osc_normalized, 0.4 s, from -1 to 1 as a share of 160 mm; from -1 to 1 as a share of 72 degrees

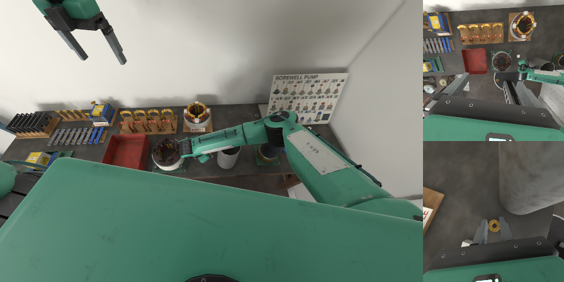R 450 84 24, 35 -38 -85, -73 -68 1, 27. L 460 386 525, 0 0 -100, 0 -100 0, 110. Base. Camera 121 15 747, 49 9 -86, 18 -98 0

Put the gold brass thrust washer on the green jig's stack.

[0.001, -0.004, 0.523, 0.001, 0.002, 0.112, 0.68, 0.000, 0.000, 0.000, 0.000, 0.000, 0.000, -1.00, 0.000, 0.000, 0.000]
